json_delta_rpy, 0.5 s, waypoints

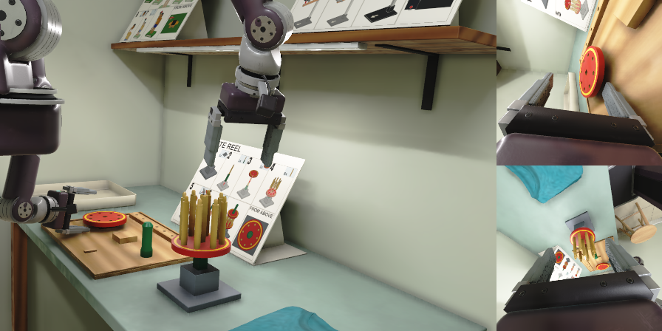R 389 -285 1104, 8 33 -94, -97 25 1, 94. L 359 355 848, 90 38 -21, -19 -9 -98, 94. Base. Camera -96 -923 1225, 61 77 -17, 79 -61 7

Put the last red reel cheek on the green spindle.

{"right": {"position": {"x": -0.2, "y": -0.2, "z": -0.3}, "rotation": {"roll": 0.1, "pitch": 0.0, "yaw": 0.0}}, "left": {"position": {"x": 19.3, "y": 7.3, "z": -0.6}, "rotation": {"roll": -0.1, "pitch": 0.2, "yaw": 0.0}}, "base": {"forward": 0.1, "left": 0.1, "turn_left": 0.0}}
